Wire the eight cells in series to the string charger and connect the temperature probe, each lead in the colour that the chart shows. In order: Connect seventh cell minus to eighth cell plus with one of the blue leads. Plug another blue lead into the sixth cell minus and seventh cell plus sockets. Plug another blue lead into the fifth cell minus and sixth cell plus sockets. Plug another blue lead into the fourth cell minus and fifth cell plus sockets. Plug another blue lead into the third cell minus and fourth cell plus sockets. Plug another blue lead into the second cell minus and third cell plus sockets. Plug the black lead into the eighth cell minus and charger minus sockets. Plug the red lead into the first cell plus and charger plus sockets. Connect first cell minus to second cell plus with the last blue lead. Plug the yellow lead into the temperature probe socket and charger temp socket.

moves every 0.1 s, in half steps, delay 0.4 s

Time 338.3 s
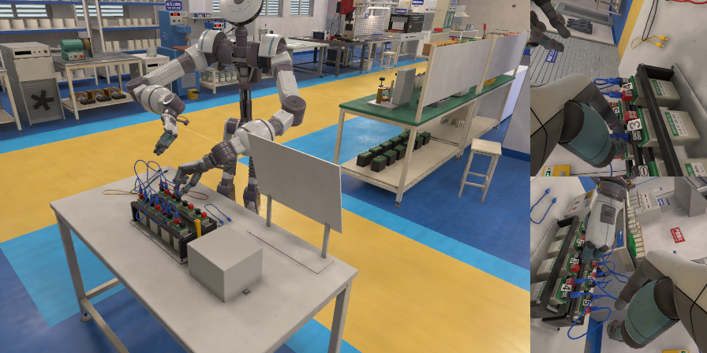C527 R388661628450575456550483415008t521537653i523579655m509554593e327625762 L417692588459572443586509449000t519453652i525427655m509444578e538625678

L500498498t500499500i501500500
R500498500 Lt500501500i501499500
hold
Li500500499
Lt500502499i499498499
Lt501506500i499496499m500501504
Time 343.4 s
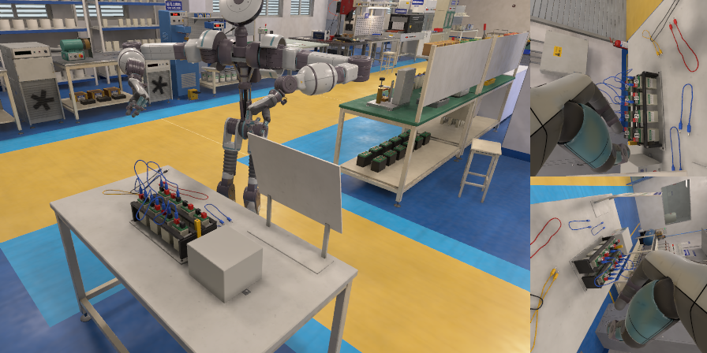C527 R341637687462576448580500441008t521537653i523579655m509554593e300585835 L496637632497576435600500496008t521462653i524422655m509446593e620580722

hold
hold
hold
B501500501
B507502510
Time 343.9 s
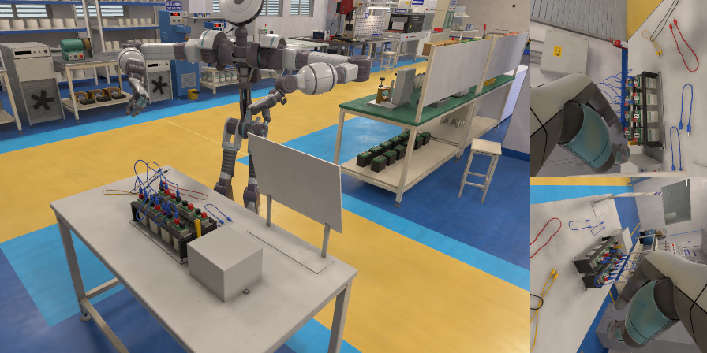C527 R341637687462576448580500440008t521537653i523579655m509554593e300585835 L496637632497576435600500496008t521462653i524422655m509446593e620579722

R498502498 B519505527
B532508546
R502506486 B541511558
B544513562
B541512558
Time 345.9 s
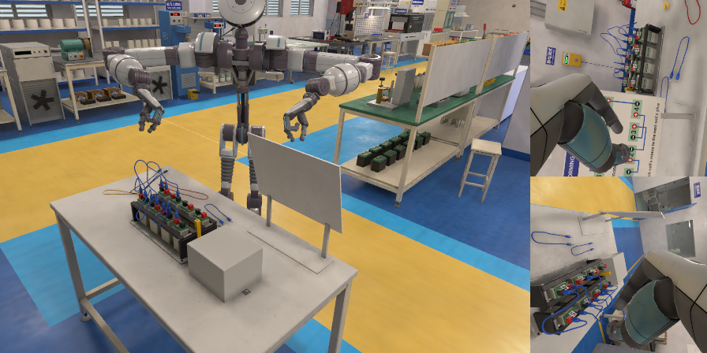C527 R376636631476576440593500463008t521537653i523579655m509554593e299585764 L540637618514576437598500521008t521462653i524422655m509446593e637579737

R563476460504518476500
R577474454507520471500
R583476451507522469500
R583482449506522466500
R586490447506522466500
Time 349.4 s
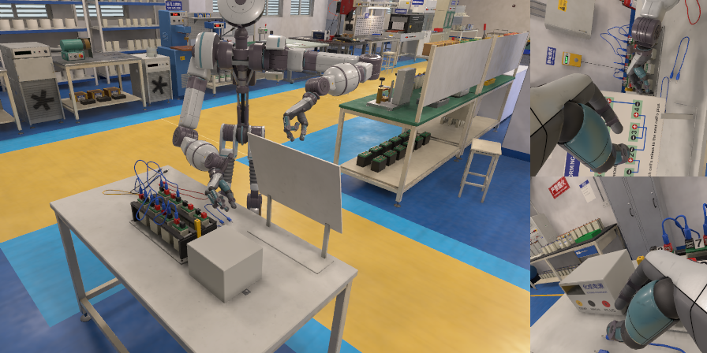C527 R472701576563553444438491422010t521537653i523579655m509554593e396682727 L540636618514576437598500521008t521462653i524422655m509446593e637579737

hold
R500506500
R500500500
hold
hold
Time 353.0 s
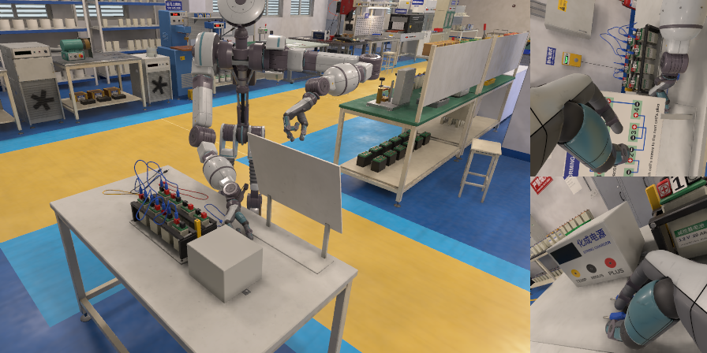C527 R490729563564549441433497426009t524537653i523579655m508554593e422675712 L540637618514576437598500521008t521462653i524422655m509446593e636579737

Rt496505500i501495500
Rt496505500i501495500
Rt496503499i501497499
Rt496509497i501491497m501500498 L500500498
Rt497515495i502486495m501499496
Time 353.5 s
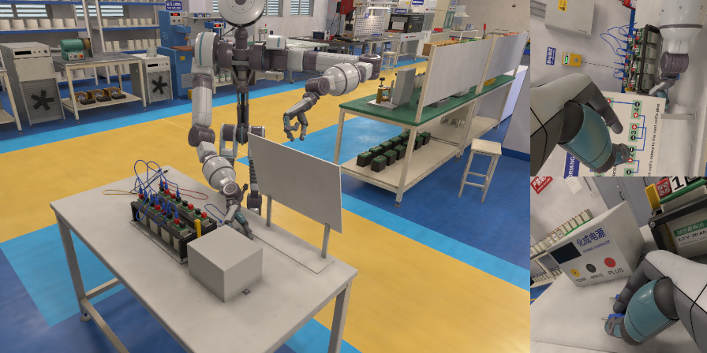C527 R490730563564550441433497426003t526540654i524572655m508554593e421675712 L540637618514576437598500521008t521462653i524422655m509446593e637579737

Rt497517495i502485495
Rm500500496
Rm500500496
Rm500500496
Rm500500496
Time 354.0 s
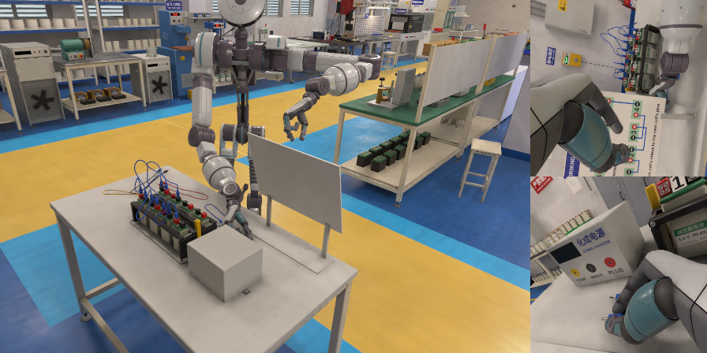C527 R490730563564550441433497425000t526542654i524569655m509554590e421675712 L540636618514576437598500521008t521462653i524422655m509446593e637579737

hold
Rm500500496
hold
Rm500501497
hold
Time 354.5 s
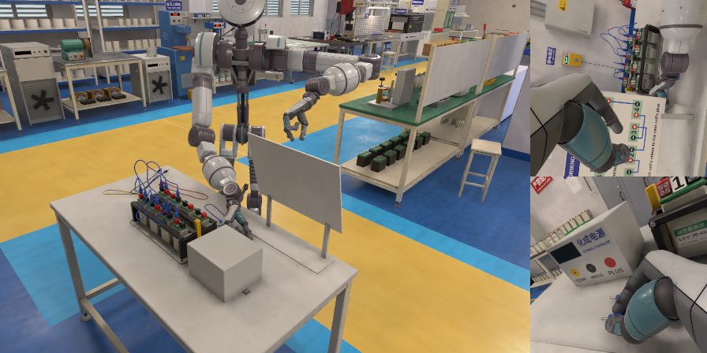C527 R490730563564550441433497426000t526542654i524569655m509554584e421675712 L540636618514576437598500521008t521462653i524422655m509446593e637579737

hold
R498500500m500501498 Lt500503500i499498500
R498496500 Lt500506500i499494500
R500484500
R500470500t498513496i502487496
R498450502t499509498i501491498
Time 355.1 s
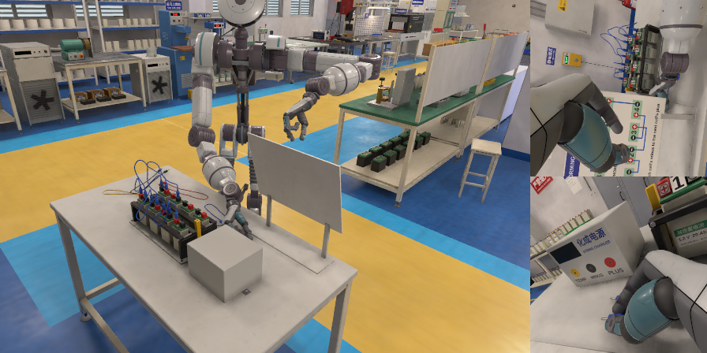C527 R490730563564550441433497426000t526542654i524569655m509555580e421675712 L540636618514576437598500521008t521462653i524422655m509446593e637579737

R493432507t499507498i501492498m500500501e455500501
R492412511498496502500t500508498e438496498
R490398513497492506500t501510497i502491497e428490492 L498500500
R489392514497490508500t502511497i502490496e427482488 L488496502498500500500
R489390514496488510500t502512496i502488496e426476482 L473496506498502500500
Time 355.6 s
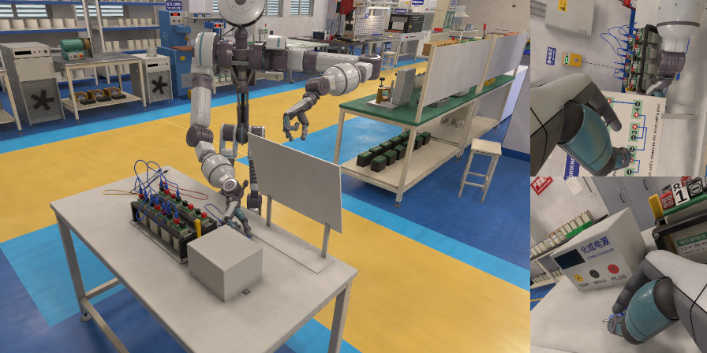C527 R490725563563550441433497426000t522543653i524570655m509556578e418675712 L540636618514576437598500521017t521468653i523416655m509446593e637579737

R490388513496488510500t502513496i502487496e427468476 L447500512498504500500
R488390512496486510500t502515496i502486496e429464474 L427504514496506499500
R488388512496486510500i502485495e432458472 L412502516494508499500
R488388512496486512500e434452469 L408502517494508499500
R490388513496486512500t502515495m500500499e438448468 L406504517494508499500
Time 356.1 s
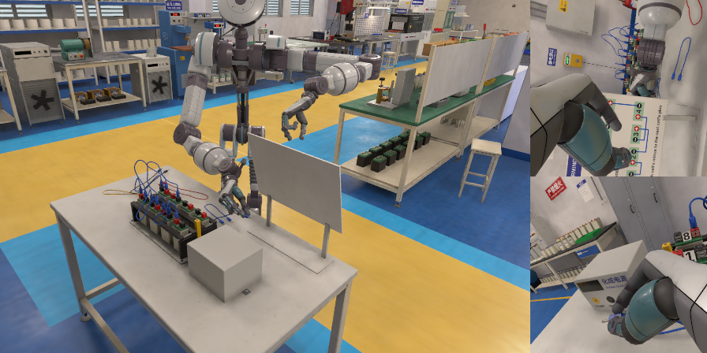C527 R487697567564552443437491423000t521542654i525570655m509556579e400672710 L537635619514575436598500521017t521468653i523416655m509446593e636579736

R488386512496486512500e440444468 L408504519494508501500
R485386516496486512500e442442468 L408502519494508501500
R483390519496486512500e442440472 L408504519494508499500
R478394525496486510500e439440478 L406504517494508499500
R471394530494486509500e434438483 L406500517494510499500
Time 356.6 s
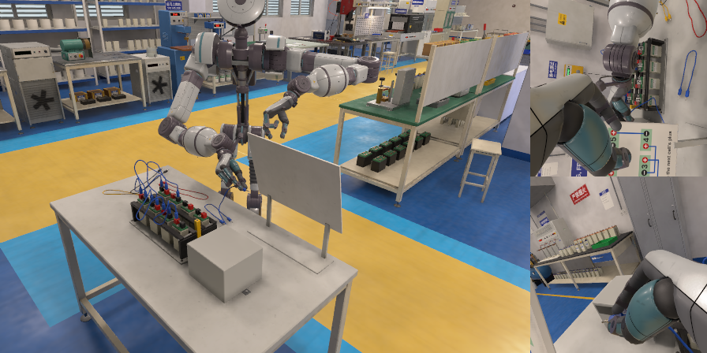C527 R484672570564555447446483417000t521542654i524569656m509556579e384662703 L518636622510573432599500515017t521468653i523416655m509446593e631581722

R466398537496488512500e431436489 L406502519494510499500
R463400540496488512500e432434493 L406504519494508501500
R465396541496486510500e434432495 L408502519494508501500
R465400541496486510500e436430497 L408504519494508499500
R465402541496486512500e438428498 L408504517494508499500
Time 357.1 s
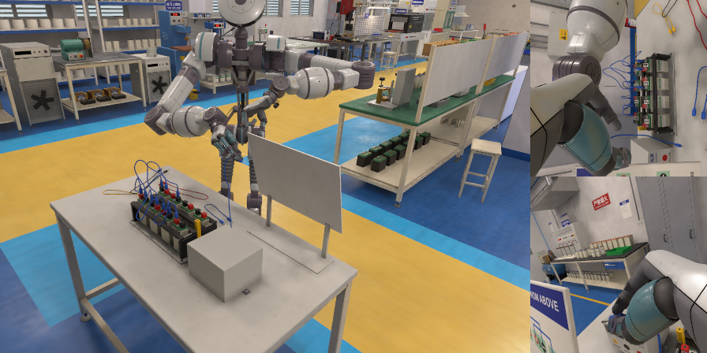C527 R479641576564560452459474413000t521542653i524569656m509556578e369647697 L490636627505569428600500507017t521468653i523416655m509446593e620585705

R463400540496488512500e441426500 L408502515494508501500
R463400540496488512500e445426503 L414504508494508501500
R463398540496486512500e446424505 L423506499494508499500
R465404539496486510500e450428506 L445514477
R470412536496488510500e458434507 L467518456
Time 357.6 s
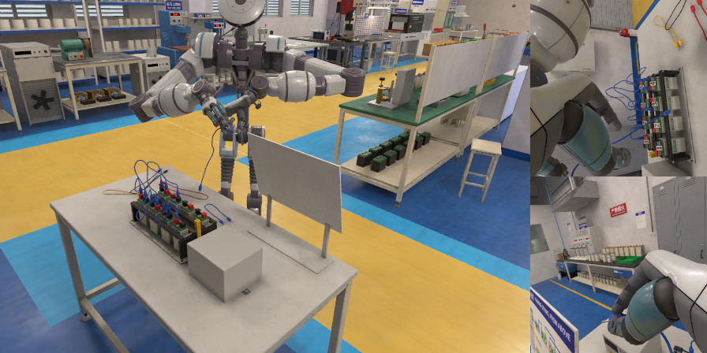C527 R470615587563564456471466410000t521542653i524569656m509556578e352630696 L466637631500565424600500500017t521468653i523416655m509446593e604591687

R477434527499492508500e470450507 L485516453
R487454516499494504500e481466505 L495508467498502502500
R495482507t503514496i502488496 L503506484
Rt502510498i501492498 L503504494
Rt502508498i501494498m500500501
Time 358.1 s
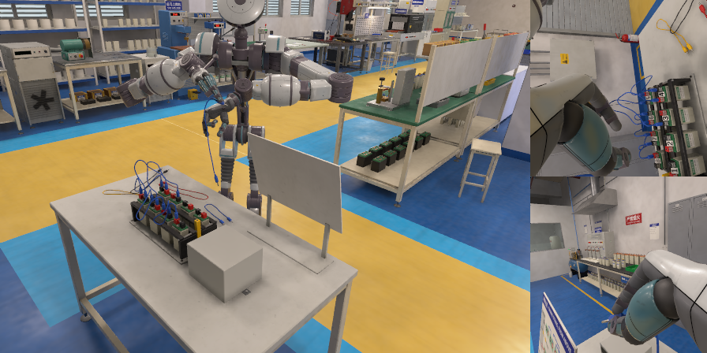C527 R460591598561568460484461409000t521542653i524569656m509556578e340613697 L448640628497562422600499496017t521468653i523416655m509446593e589595676

hold
Rm500499502
hold
R500500498
R501500496 L500500498
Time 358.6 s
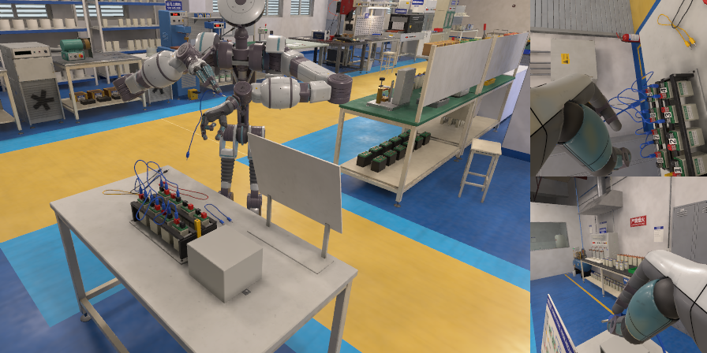C527 R458585600561569461487460409000t522542654i524570656m509556578e337608698 L448641623496562421600500495017t521468653i523416655m509446593e589595675

hold
hold
hold
hold
hold
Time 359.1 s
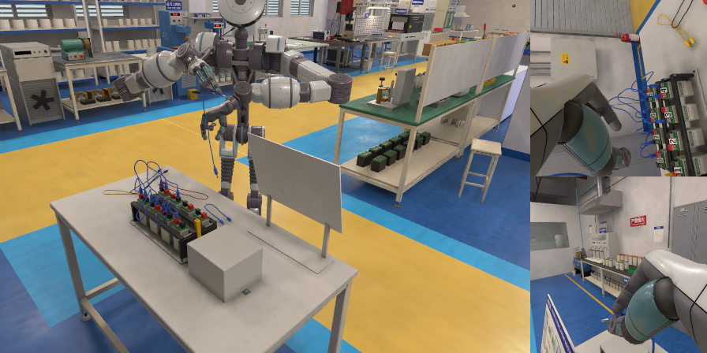C527 R458585600561569461487460409000t523542654i524570656m509555580e337608698 L448641623496562421600500495017t521468653i523416655m509446593e589595675

hold
hold
hold
hold
hold
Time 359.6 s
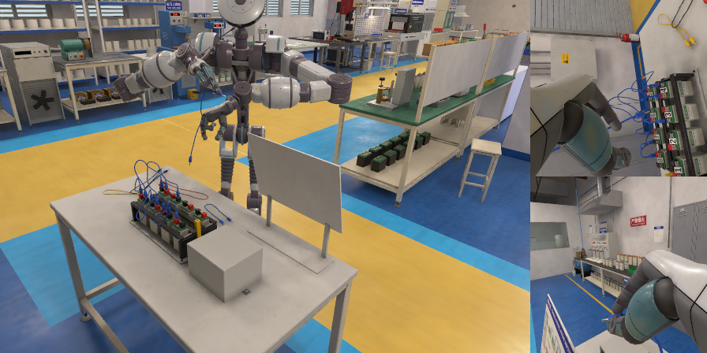C527 R458585599561569461487460409000t523542654i524570656m509555580e337608698 L448641623496562421600500495017t521468653i523416655m509446593e589595675

hold
hold
hold
hold
hold
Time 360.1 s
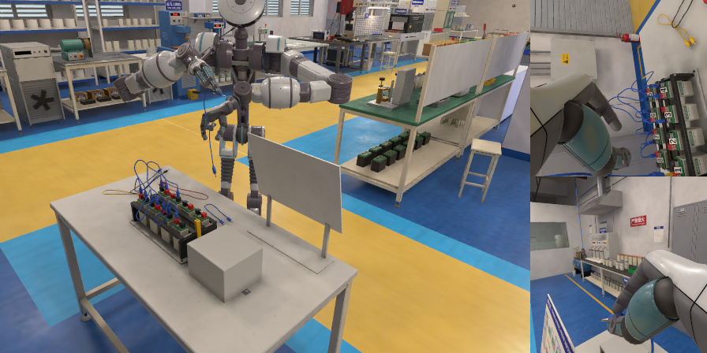C527 R458585599561569461487460409000t523542654i524570656m509555580e337608698 L448641623496562421600500495017t521468653i523416655m509446593e589595675

hold
Rt499508498i501492498
hold
hold
hold
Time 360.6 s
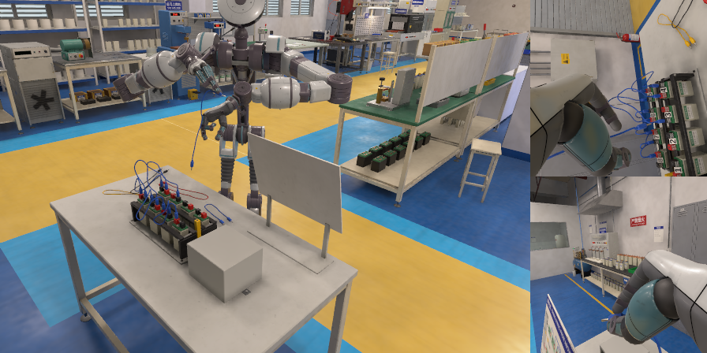C527 R458585599561569461487460409000t523542654i524570656m509555580e337608698 L448641623496562421600500495017t521468653i523416655m509446593e589595675

hold
hold
hold
hold
hold
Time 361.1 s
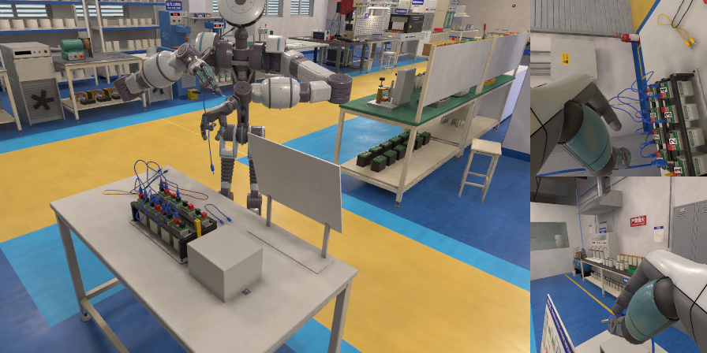C527 R458585599561569461487460409000t521542654i524570656m509555580e337608698 L448641623496562421600500495017t521468653i523416655m509446593e589595675

hold
hold
hold
hold
hold
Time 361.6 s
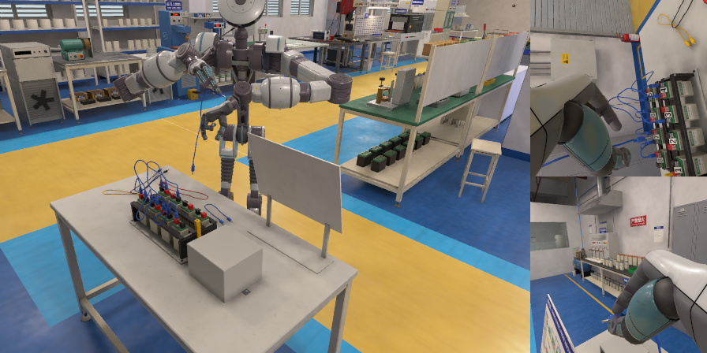C527 R458585599561569461487460409000t521542654i524570656m509555580e337608698 L448641623496562421600500495017t521468653i523416655m509446593e589595675

hold
hold
Rt502508498
hold
hold
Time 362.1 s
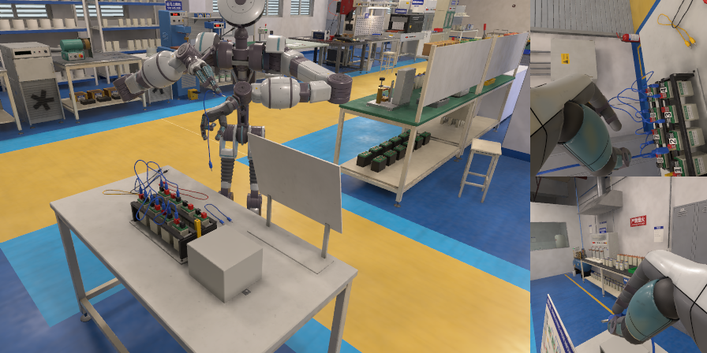C527 R458585599561569461487460409000t521542654i524570656m509555580e337608698 L448641623496562421600500495017t521468653i523416655m509446593e589595675

hold
hold
hold
hold
hold
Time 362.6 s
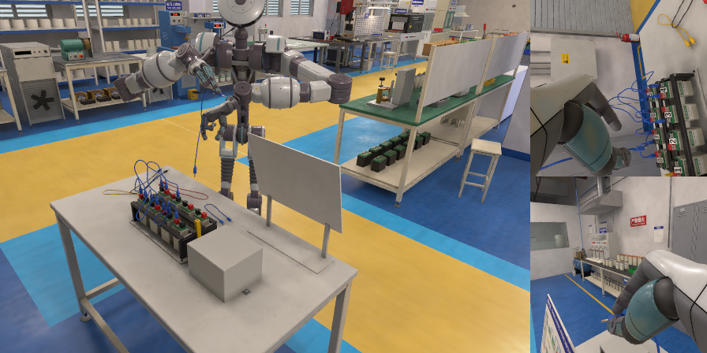C527 R458585599561569461487460409000t522542654i524570656m509555580e337608698 L448641623496562421600500495017t521468653i523416655m509446593e589595675

hold
hold
hold
hold
hold
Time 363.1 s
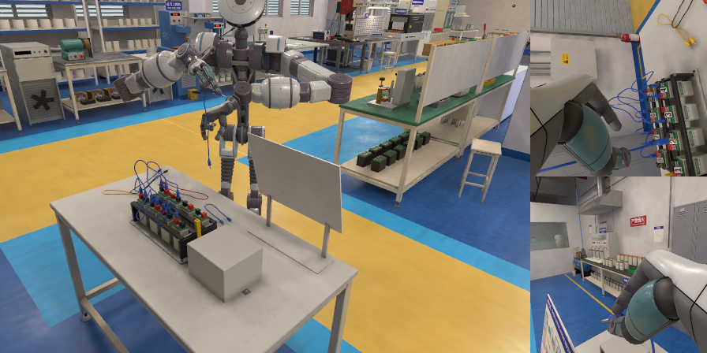C527 R458585599561569461487460409000t522542654i524570656m509555580e337608698 L448641623496562421600500495017t521468653i523416655m509446593e589595675

hold
hold
hold
hold
hold
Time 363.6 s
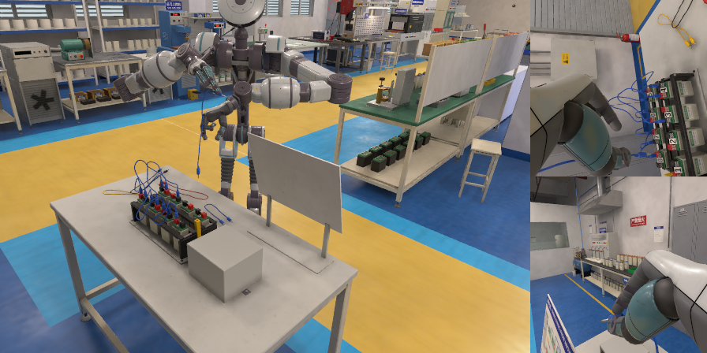C527 R458585599561569461487460409000t522542654i524570656m509555580e337608698 L448641623496562421600500495017t521468653i523416655m509446593e589595675

hold
hold
hold
hold
hold
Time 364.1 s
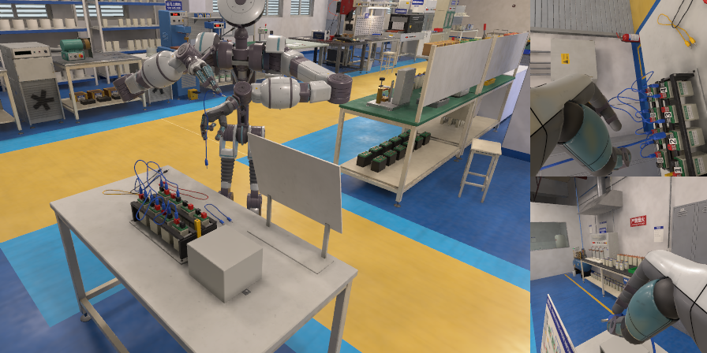C527 R458585599561569461487460409000t522542654i524570656m509555580e337608698 L448641623496562421600500495017t521468653i523416655m509446593e589595675

hold
hold
hold
hold
hold
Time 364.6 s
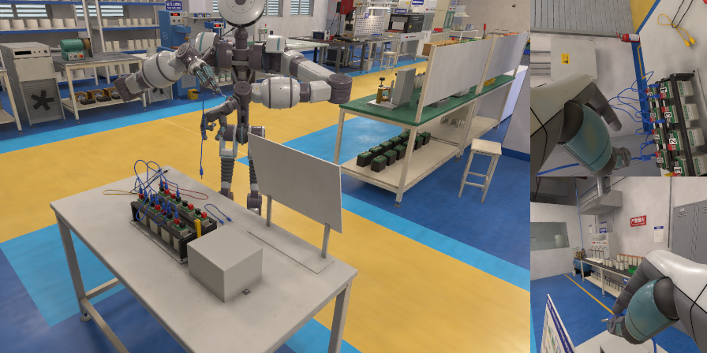C527 R458585599561569461487460409000t522542654i524570656m509555580e337608698 L448641623496562421600500495017t521468653i523416655m509446593e589595675

hold
hold
hold
hold
hold
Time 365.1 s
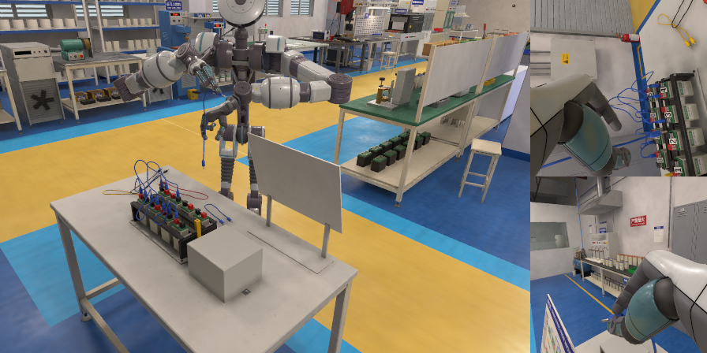C527 R458585599561569461487460409000t522542654i524570656m509555580e337608698 L448641623496562421600500495017t521468653i523416655m509446593e589595675

hold
hold
hold
hold
hold
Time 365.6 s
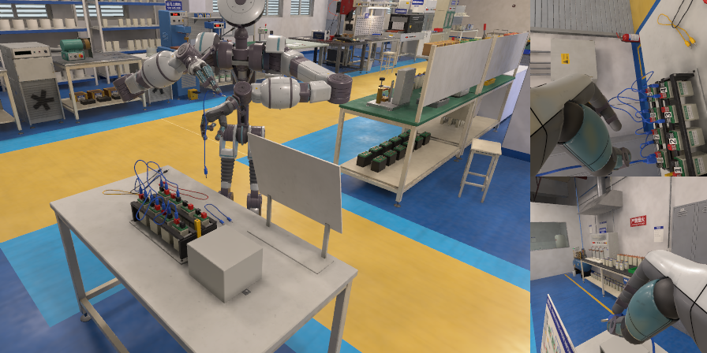C527 R458585599561569461487460409000t522542654i524570656m509555580e337608698 L448641623496562421600500495017t521468653i523416655m509446593e589595675

hold
hold
hold
Rt499508497
hold
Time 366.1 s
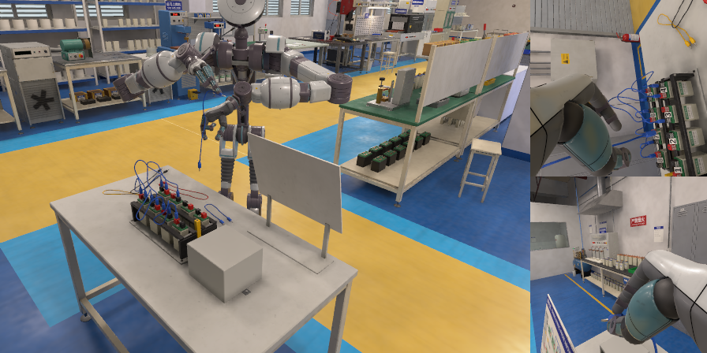C527 R458585599561569461487460409000t522542654i524570656m509555580e337608698 L448641623496562421600500495017t521468653i523416655m509446593e589595675

hold
hold
Rt501508498i501492497
hold
hold
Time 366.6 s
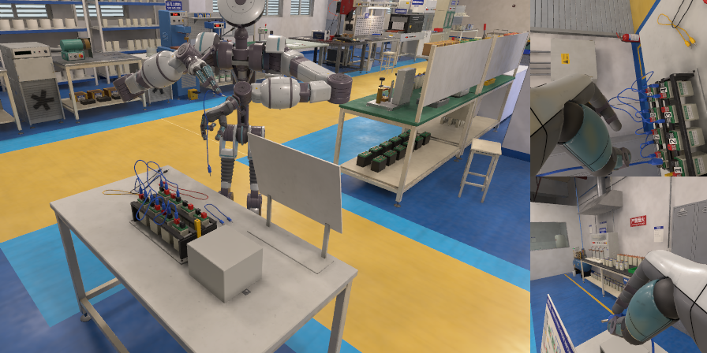C527 R458585599561569461487460409000t521542653i524570656m509555580e337608698 L448641623496562421600500495017t521468653i523416655m509446593e589595675

hold
hold
hold
hold
hold
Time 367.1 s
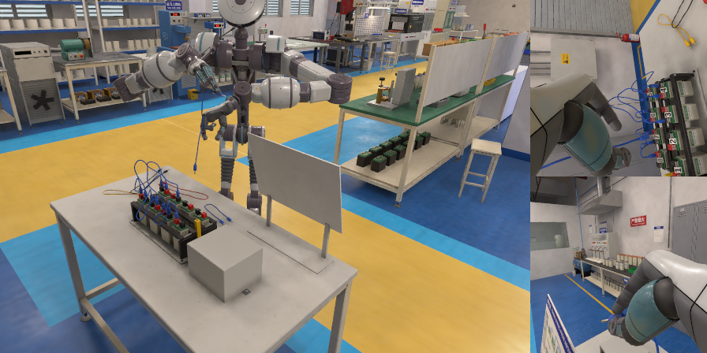C527 R458585599561569461487460409000t521542653i524570655m509555580e337608698 L448641623496562421600500495017t521468653i523416655m509446593e589595675

hold
hold
hold
Rt502509498i501493498
hold
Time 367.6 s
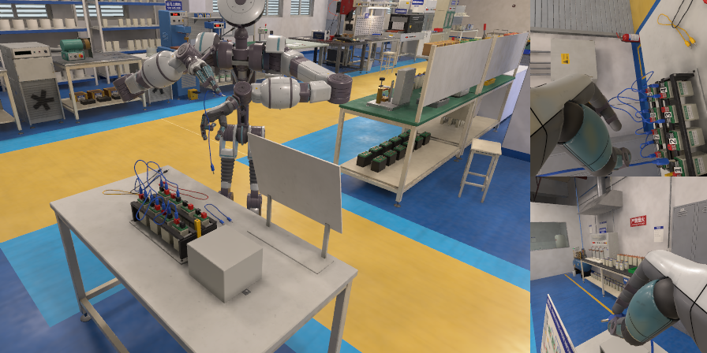C527 R458585599561569461487460409000t521542653i524569655m509555580e337608698 L448641623496562421600500495017t521468653i523416655m509446593e589595675

hold
hold
hold
hold
hold
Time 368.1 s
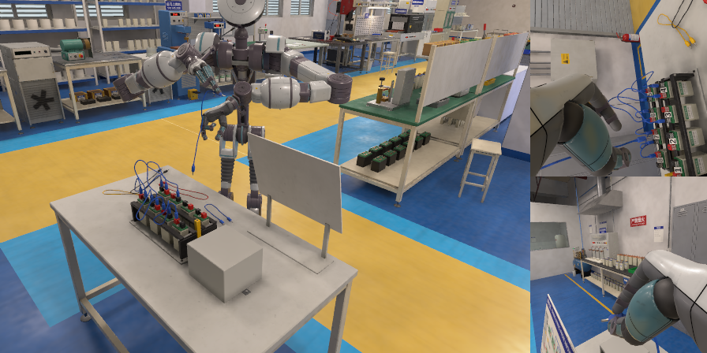C527 R458585599561569461487460409000t521542653i524570655m509555580e337608698 L448641623496562421600500495017t521468653i523416655m509446593e589595675

hold
hold
hold
hold
hold
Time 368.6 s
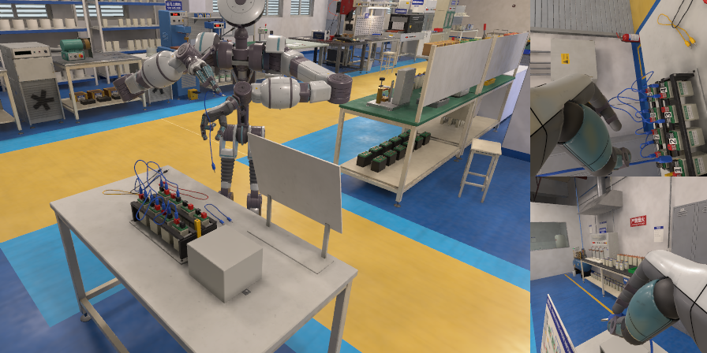C527 R458585599561569461487460409000t522542653i524570656m509555580e337608698 L448641623496562421600500495017t521468653i523416655m509446593e589595675

hold
hold
hold
hold
hold
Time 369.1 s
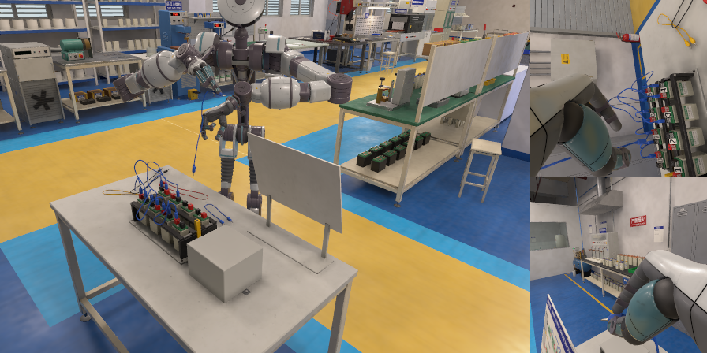C527 R458585599561569461487460409000t522542653i524570656m509555580e337608698 L448641623496562421600500495017t521468653i523416655m509446593e589595675

hold
hold
hold
hold
hold
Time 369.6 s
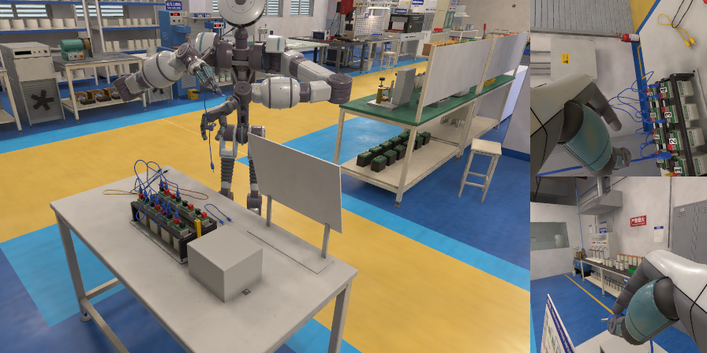C527 R458585599561569461487460409000t522542653i524570656m509555580e337608698 L448641623496562421600500495017t521468653i523416655m509446593e589595675

hold
hold
hold
hold
hold
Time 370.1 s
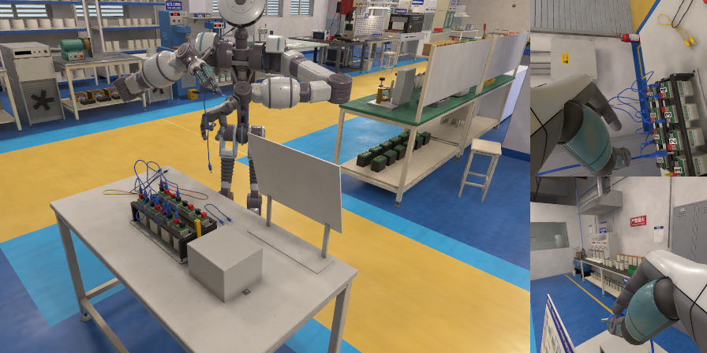C527 R458585599561569461487460409000t522542653i524570656m509555580e337608698 L448641623496562421600500495017t521468653i523416655m509446593e589595675

hold
hold
hold
hold
hold
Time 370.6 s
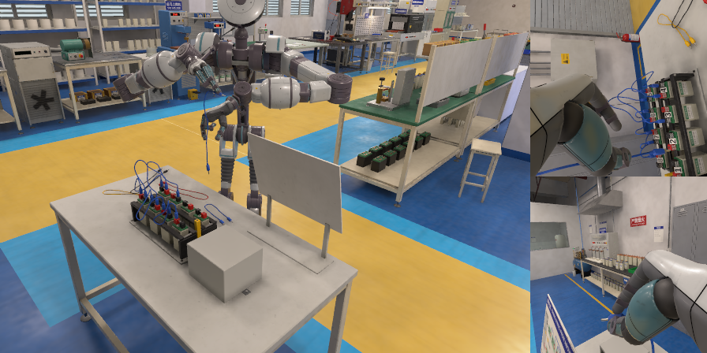C527 R458585599561569461487460409000t522542653i524570656m509555580e337608698 L448641623496562421600500495017t521468653i523416655m509446593e589595675

hold
hold
hold
hold
hold
